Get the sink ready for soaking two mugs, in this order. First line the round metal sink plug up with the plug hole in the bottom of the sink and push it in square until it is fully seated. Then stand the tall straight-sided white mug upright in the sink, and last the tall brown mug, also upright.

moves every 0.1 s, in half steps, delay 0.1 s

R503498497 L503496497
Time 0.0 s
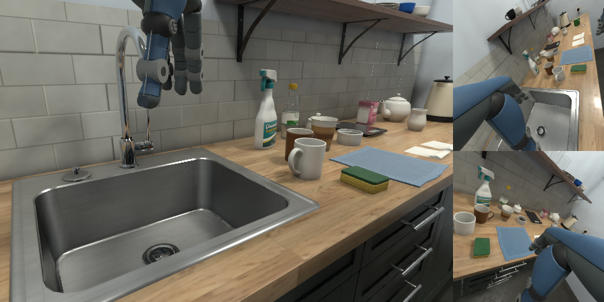C517 R640525383500600500516500599154t526483696i537667699m507668700r478668694e699382299 L485508359500600500484500401154t526517696i537333698m507332700r478331694e551371307

Li499500500m500503500
Li496500500m500531498r500517502
Li493500499m501570477r500566490
Li491500499m503587440r502594454
Lm503564432r504581417
Lm503528450r504539425
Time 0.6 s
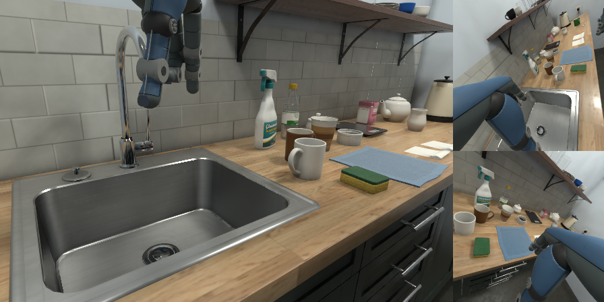C517 R640525383500600500516500599154t526483696i537667699m507668700r478668694e699382299 L485508359500600500484500401117t526518696i529333698m509416659r479415667e551371307

hold
Lm500502490r500500488
Lm500500493r500500497
hold
hold
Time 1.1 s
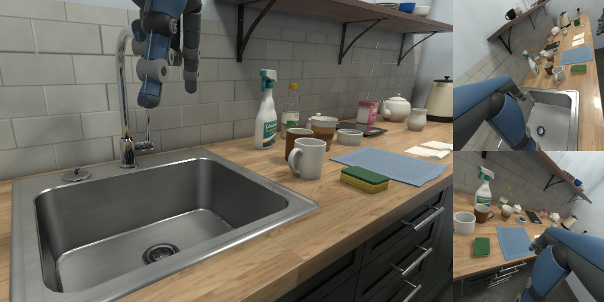C517 R640525383500600500516500599154t526483696i537667699m507668700r478668694e699382299 L485508359500600500484500401110t527518696i527333697m510430621r482436607e551371307

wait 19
L492500498500496500500t500493502i500515502
L482506500500492500500t500488502i500519502
L461518502500486498500i500517501
L440530505500480498500t500488500i500513500
L415544512500470498500t499490499i499513500
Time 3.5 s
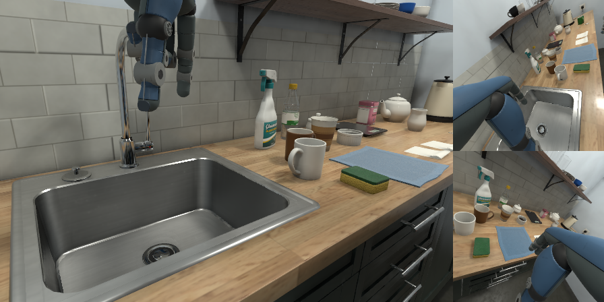C517 R640525383500600500516500599154t526483696i537667699m507668700r478668694e699382299 L482509360501600500488500401090t527507699i527351700m511430620r482436607e549372308

L399552521501464496500t500490499i500513500
L391560530501460496500t500489500i500513500
L389560539501458496500t500487500i500513500
L392560552501458496500t500487500i500512500
L397558561503460497500t500489500i500512500
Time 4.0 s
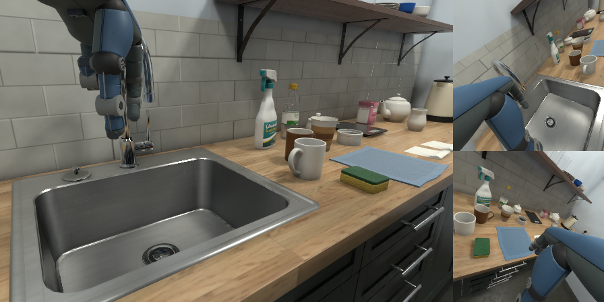C517 R640525383500600500516500599154t526483696i537667699m507668700r478668694e699382299 L461522365506600499513498401064t527490698i527371700m511430620r482436607e532381319

L401558571503462497500t500489500i500512500
L405556578505464497500t500489500i501511500
L408556584507464497500t500490500i501511500
L411554587506464499500t500490500i501511500
L413554590506464499500t500489500i501510500
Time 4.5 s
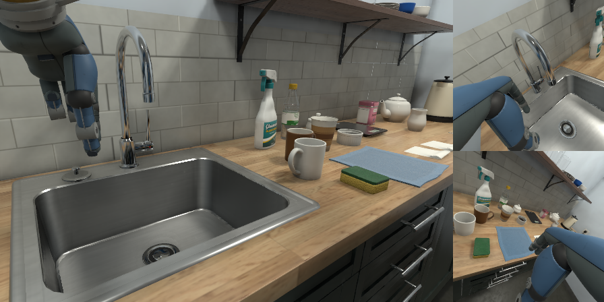C517 R640525383500600500516500599154t526483696i537667699m507668700r478668694e699382299 L439535381513599501540496409038t527473698i528389700m511430620r482436607e517396331

L417552590506466499500t500488500i500504500
L419550591508466500500t500487500i500503500
L421548589508468502500t500489500
L430542579508472502500t500497499i500507499m500500499r500500499
L442534567507476504500t500499500i500501500m500499500r500499500
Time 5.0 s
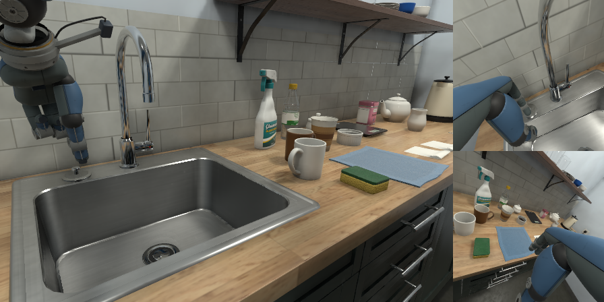C517 R640525383500600500516500599154t526483696i537667699m507668700r478668694e699382298 L421548401517598506562494422016t527456698i528397700m511430620r482436607e507415340

L461522549507482506500t500498499i500503499
L477512532507488506500t501490498i501507498m500500496r500499496
R503496497 L490502516t500501500i500499500m500500501r500501500
Lt500497500i500503500m500501499r500500499
L502496500t499503502i499494502m500500503r500501502
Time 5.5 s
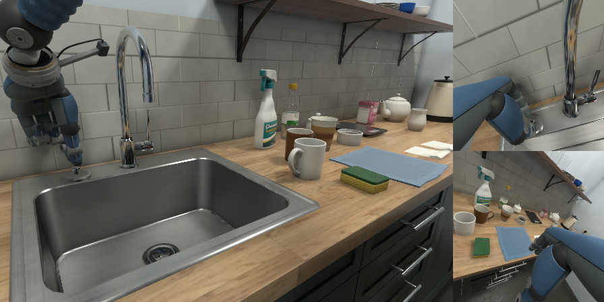C517 R640525383500600500516500599154t526483696i537667699m507668700r478668694e699382298 L411555411515598510571496430006t527449696i529404698m511430617r482435604e504426345

Lt500499500i500501500m500500499
Lt499501501i499496501m500500501
Lr500500501
hold
L503492497i500499500
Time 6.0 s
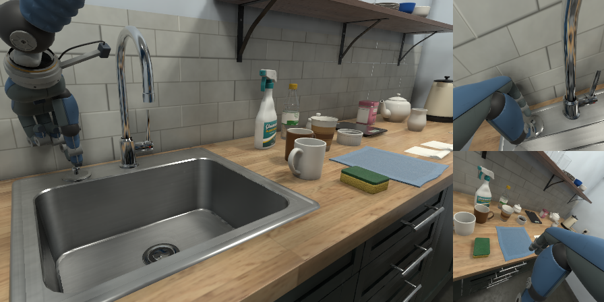C517 R640525383500600500516500599154t526483696i537667699m507668700r478668694e699382298 L411555412514598511571497430011t526452698i529400700m511430619r482436606e504426344

L503490495
hold
L503492495
hold
hold
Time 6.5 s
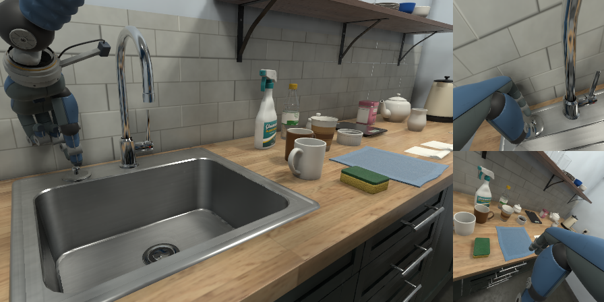C517 R640525383500600500516500599154t526483696i537667699m507668700r478668694e699382298 L411554412514598511571498430011t526452698i529399700m511430619r482436607e504426344

L503498497
L502502498
L502506500
L500508502
L500508502
L498508500
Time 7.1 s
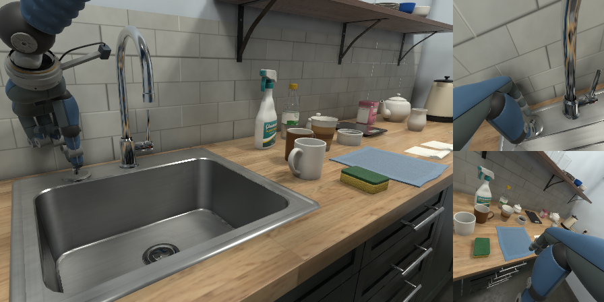C517 R640525383500600500516500599154t526483696i537667699m507668700r478668694e699382298 L411556412514598511571497430011t526452698i529399700m511430619r482436607e504427345

L500506500500498500500
L500506500
L502508500
L502508498
L500510498
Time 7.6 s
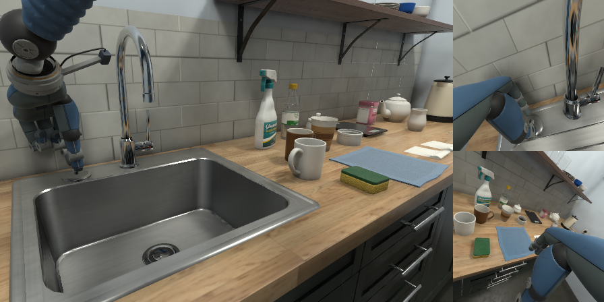C517 R640525383500600500516500599154t526483696i537667699m507668700r478668694e699382298 L411558413514598510572497430011t526452698i529399700m511430619r482436607e503429345

L501510496
L503510497
L503508497
L503508497
L503508497
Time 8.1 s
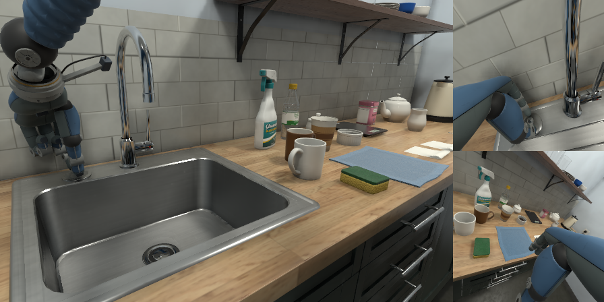C517 R640525383500600500516500599154t526483696i537667699m507668700r478668694e699382298 L410561413514598510572497430011t526452698i529399700m511430619r482436607e502431346

L503508497
L503496497
hold
Li499498500
hold
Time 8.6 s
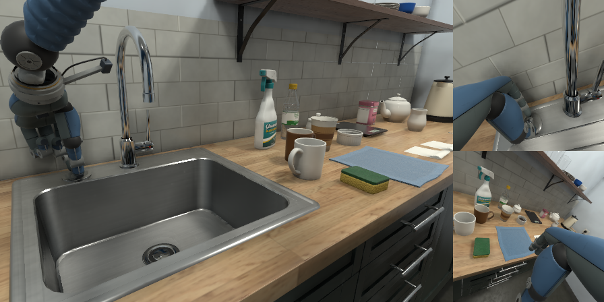C517 R640525383500600500516500599154t526483696i537667699m507668700r478668694e699382299 L410562413514598511572497430011t526452698i529400700m511430619r482436607e502432346

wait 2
Lt501497500
L503494497t500494500i500503501
Lt500494500
Lt500498500i501505500
Lt500500499i501508499
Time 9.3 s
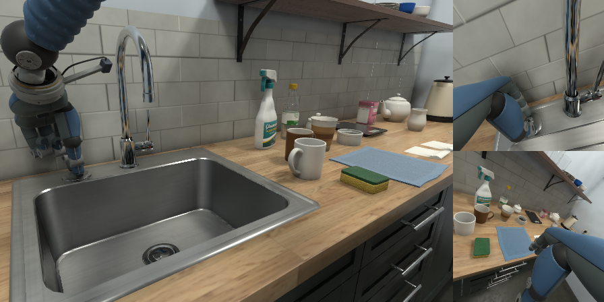C517 R640525383500600500516500599154t526483696i537667699m507668700r478668694e699382298 L410562413514598511572497430007t526448699i528400701m511430619r482436607e502432346

Li501507499
Lt500494499i500504499r500500499
Lt501486497i501507497m500500496r500499496
Lt502480495i502512496m500501495r500500495
Li503515495m500501495r500500495
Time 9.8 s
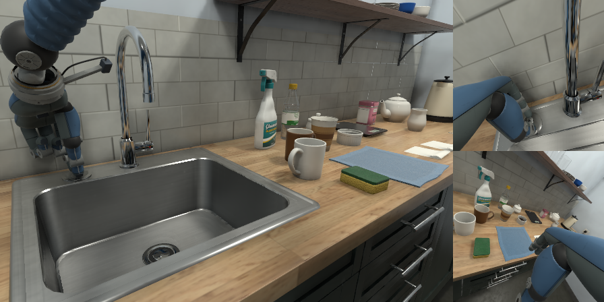C517 R640525383500600500516500599154t526483696i537667699m507668700r478668694e699382298 L410562413514598511572497430003t526447698i529405700m511430619r482435605e502432346

Lm500500495r500500495
Lt501485496m500500495r500500495
Li502516495m500500495r500499495
Lm500500495r500499496
Lm500500495r500499496
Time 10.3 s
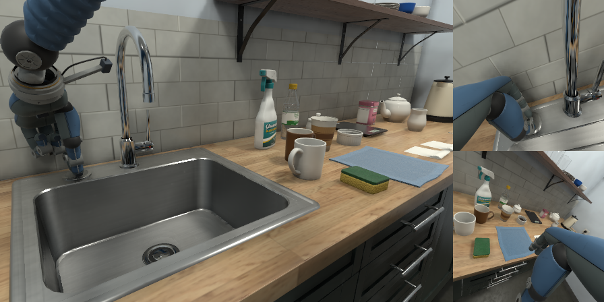C517 R640525383500600500516500599154t526483696i537667699m507668700r478668694e699382298 L410562413514598511572497430001t527445698i530405700m511430610r482435597e502432346

L503488497m500500495r500499496
L503478495m500500495r500499496
L508470490500502500500
L518464481m500498497r500498498
L538470465500506500500
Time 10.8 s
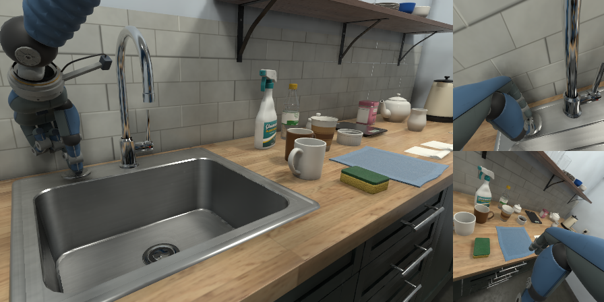C517 R640525383500600500516500599154t526483696i537667699m507668700r478668694e699382298 L411560413514598511572497430002t527445698i529405700m511430603r482433591e503430345

L558480451500508500500
L581498438500510500500
L597514431498510500500
L610536436
L614554447
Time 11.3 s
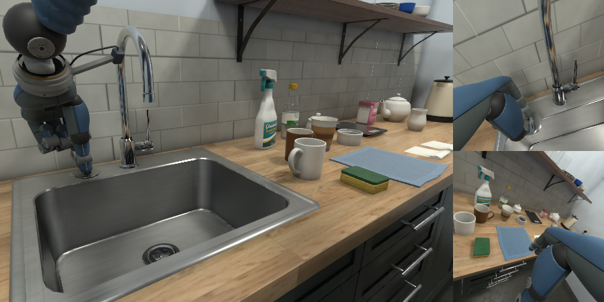C517 R640525383500600499516500599154t526483696i537667699m507668700r478668694e699382298 L423557403513599511568499427002t527445698i529405700m511428601r482432590e509419343

L615572461e559536539
L611582471497498495500e566554547
L607592478497496495500
L604594484497494497500
L599596489498496498500
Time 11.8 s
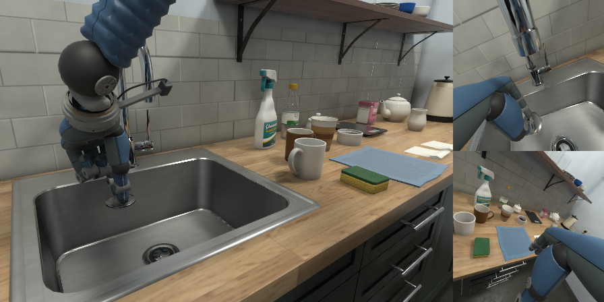C517 R640525383500600500516500599154t526483696i537667699m507668700r478668694e699382299 L446572395513599511568499427002t527445698i529405700m511428601r482432590e525424351

L592594489498496498500e569584540
L575588492498496498500
L557580494
L534562495498498498500
L515544495
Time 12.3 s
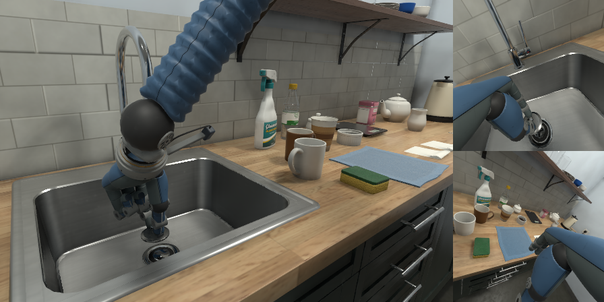C517 R640525383500600500516500599154t526483696i537667699m507668700r478668694e699382298 L465593393513599510571498429002t527445698i529405700m511428601r482432590e540442359

L505522497
hold
hold
hold
L503502497
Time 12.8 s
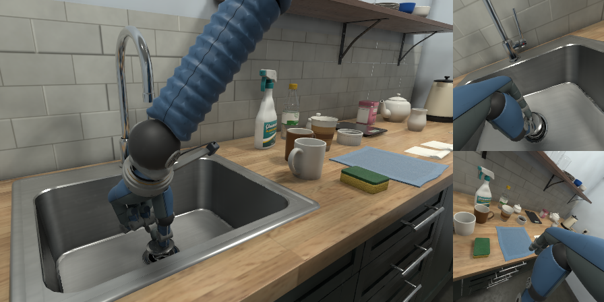C517 R640525383500600500516500599154t526483696i537667699m507668700r478668694e699382298 L466599393514598510571497430002t527445698i529405700m511428601r482432590e539447360

L505510497
L505516497502498502500
L505518497
L505516497
L503514497
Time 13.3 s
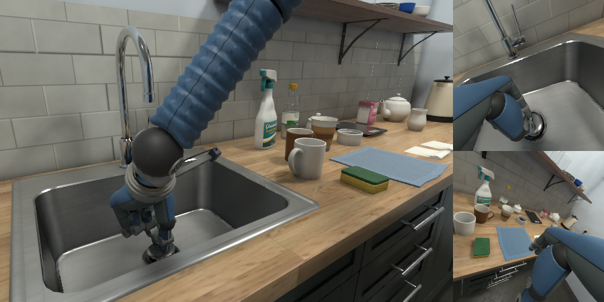C517 R640525383500600500516500599154t526483696i537667699m507668700r478668694e699382298 L467603393514599511572498430002t527445698i529405700m511428601r482432590e541450361

L502514498
L500512498e499530504
L500512498
L501510496
L503510497
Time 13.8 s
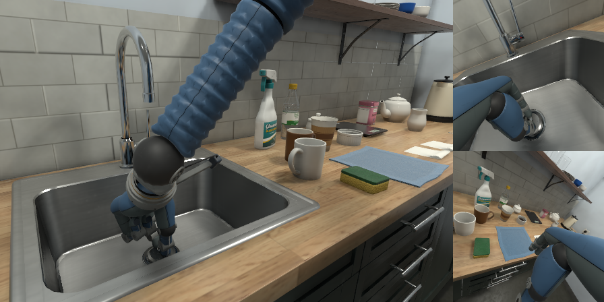C517 R640525383500600500516500599154t526483696i537667699m507668700r478668694e699382299 L467605393513598511572498430003t527445698i529405700m511428601r482432590e541454362

hold
hold
L503504497t501492498i501508498
L503500497t500499500i500500501
L503496497t500502500i500498500
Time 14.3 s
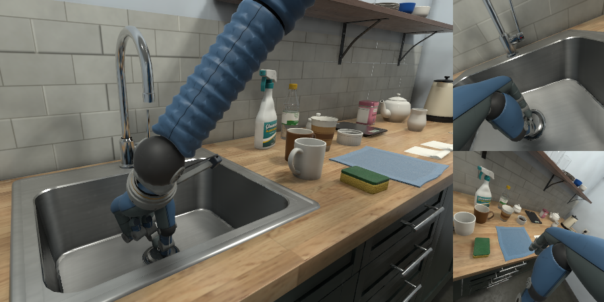C517 R640525383500600500516500599154t526483696i537667699m507668700r478668694e698382299 L467605393513599511572498430003t527445698i529405700m511428601r482432590e541454362

L503492497t500503500i500497500
L503484497t500503499i499496499
L505472497t500508500i498492500m500500503r500502504
L515452499t500515500i498484500m500505507r500502508
L530436502t500522500i498480500m500500509r500501510
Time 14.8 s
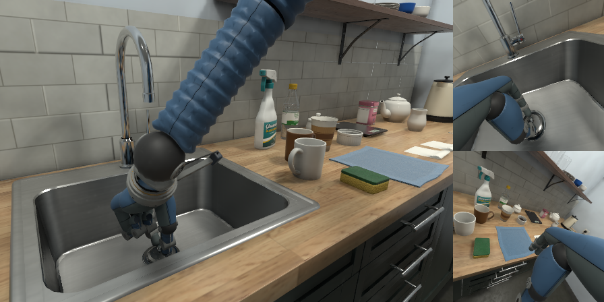C517 R640525383500600500516500599154t526483696i537667699m507668700r478668694e699382299 L467603393513599511572498430013t526452698i528398700m511428603r482433592e542452362

L553420510500502502500t500518500i498482500m500500506r500501509e550434488
L575412514i499489500m499499510r500502508e571422483
L592406518498504502500m499500509r500502506e585416476
L600404520
L604406521498504502500m500499503
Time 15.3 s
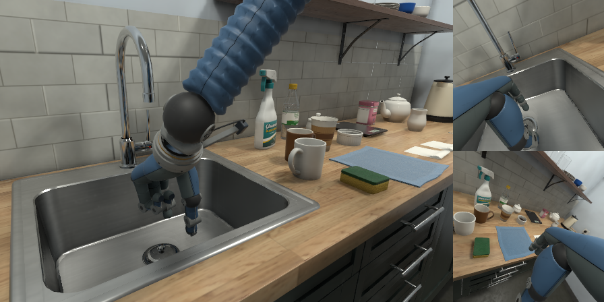C517 R640525383500600499516500599154t526483696i537667699m507668700r478668694e699382299 L481586396512599511571499430043t526473698i526377700m510430617r482436605e554437358

L604406521
L604408521498504502500m500500501
L604408521e570410440
L608410521496504499500e565414434
L607410523498504500500e560414429
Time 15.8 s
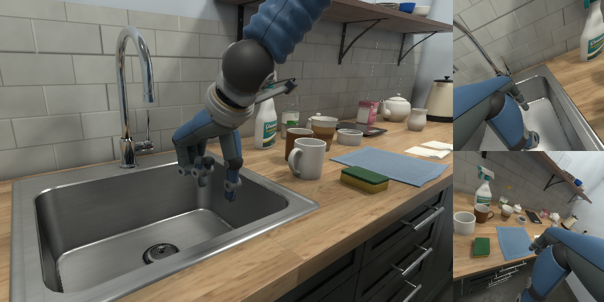C517 R640525383500600499516500599154t526483696i537667699m507668700r478668694e698382299 L500568400510599510570500429044t526473698i526377700m510430619r482436606e576417347

L609410526498504500500e549418427
L609414526498504502500
L612418530
L616422533498504500500
L618430540498504500500
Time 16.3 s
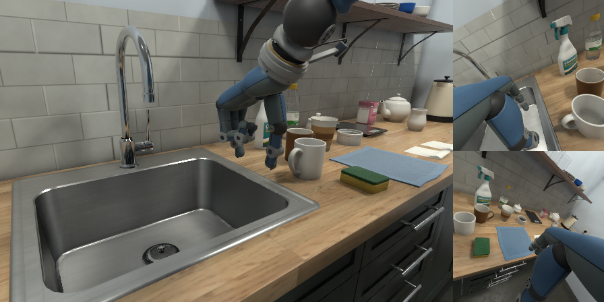C517 R640525383500600499516500599154t526483696i537667699m507668700r478668694e698382299 L526548406508599509569501428044t526473698i527377700m510430619r482436606e591401330

L619438544
L620450553498502500500
L617462554
L605474552
L587482543500502498500
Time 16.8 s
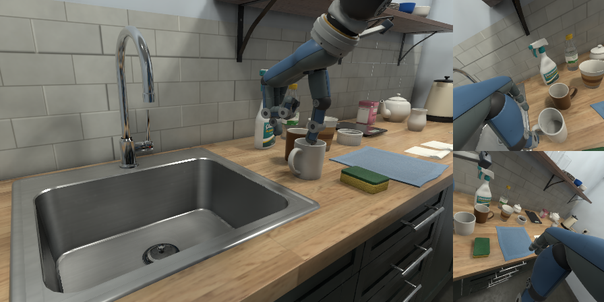C517 R640525383500600500516500599154t526483696i537667699m507668700r478668694e698382299 L550537417506600507569501428044t526473698i527377700m510430619r482436606e597392318

L563488530
L541492519
L521496507
hold
L502498498
